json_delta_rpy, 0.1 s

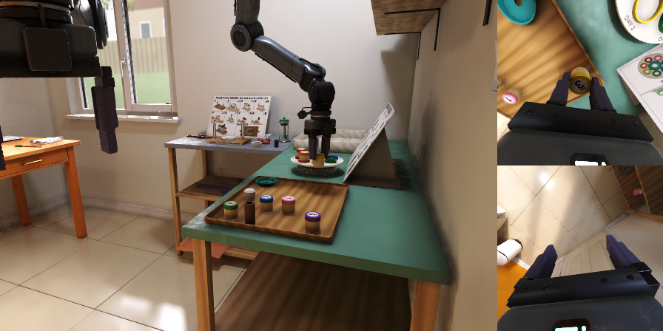R 442 -400 307, 0 0 -100, 0 100 0, 94. L 165 415 120, 0 0 -100, 29 96 0, 38. Base. Camera 834 -465 374, -74 62 -26, 65 76 -2

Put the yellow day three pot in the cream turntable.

{"left": {"position": {"x": -13.8, "y": 18.1, "z": 2.3}, "grip": 0.30}}
